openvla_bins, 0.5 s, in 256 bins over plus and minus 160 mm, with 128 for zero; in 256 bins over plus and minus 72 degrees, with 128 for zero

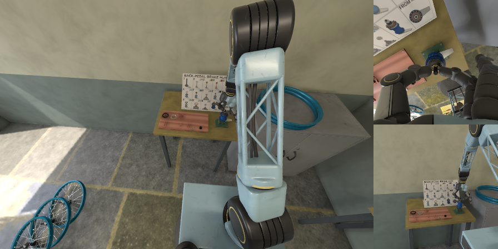R 278 -96 995, 6 54 84, 81 47 -36, 15, tips 0 -21 158, 30 100 174, 0 17 160, -30 100 173. Camera 866, 0 -61 -79

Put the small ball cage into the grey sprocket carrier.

128 130 131 128 128 128 21 128 125 129 128 128 128 128 131 130 128 128 128
